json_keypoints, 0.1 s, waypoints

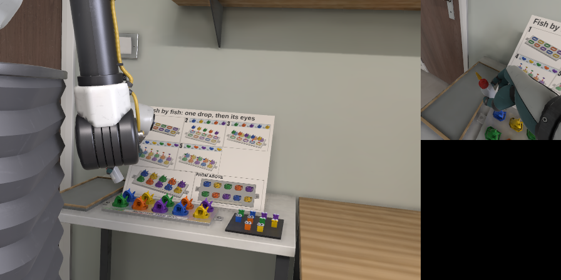R 479 -227 97, 23 39 -89, 96 -25 14, 14, tips 15 27 125, 15 67 125, 7 45 63, -10 43 56, -22 42 51. Base. Camera -623 -263 336, 97 -21 -13, -21 -98 6
{"arm": {"points": [450.8, -273.8, 204.0, 462.5, -222.4, 94.9, 494.8, -231.0, 99.5], "thumb": [14.7, 27.1, 124.6], "index": [15.0, 66.6, 125.4], "middle": [6.6, 45.1, 62.5], "ring": [-9.7, 42.7, 56.3], "little": [-21.7, 41.7, 51.0]}, "base": [0.0, 0.0, 0.000]}

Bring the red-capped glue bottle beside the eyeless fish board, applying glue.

{"arm": {"points": [454.2, -266.9, 181.8, 470.3, -189.0, 91.3, 489.6, -193.9, 92.8], "thumb": [15.3, 37.1, 122.1], "index": [16.3, 57.5, 123.1], "middle": [6.6, 45.2, 62.6], "ring": [-9.9, 42.1, 56.7], "little": [-21.3, 41.7, 51.0]}, "base": [0.0, 0.2, 0.000]}
